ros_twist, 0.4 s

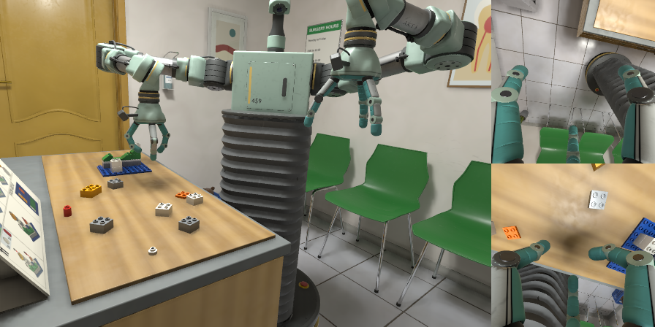R 348 -317 109, 0 0 -100, -76 -65 0, 64, tips 0 -48 147, 29 17 136, -32 19 139. L 482 227 249, 0 0 -100, 0 -100 0, 142, tips 0 82 147, 71 -41 147, -71 -41 147. Base. Camera 1124 149 298, -95 -20 -23, -22 97 6

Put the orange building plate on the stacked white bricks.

right_twist: {linear: {x: 0.056, y: 0.125, z: -0.013}, angular: {x: -0.01, y: 0.01, z: 1.44}}
right_gripper: {position: 0.046}
right_thumb: {thumb_x: 0.000, thumb_y: 0.038, thumb_z: -0.028}
right_index: {index_x: -0.011, index_y: -0.006, index_z: -0.007}
right_middle: {middle_x: 0.011, middle_y: -0.006, middle_z: -0.008}
left_twist: {linear: {x: 0.000, y: 0.000, z: 0.000}, angular: {x: 0.00, y: 0.00, z: 0.00}}
left_gripper: {position: 0.142}
left_thumb: {thumb_x: 0.000, thumb_y: 0.000, thumb_z: 0.000}
left_index: {index_x: 0.000, index_y: 0.000, index_z: 0.000}
left_middle: {middle_x: 0.000, middle_y: 0.000, middle_z: 0.000}
cmd_vel: {linear: {x: 0.000, y: 0.000}, angular: {z: 0.000}}
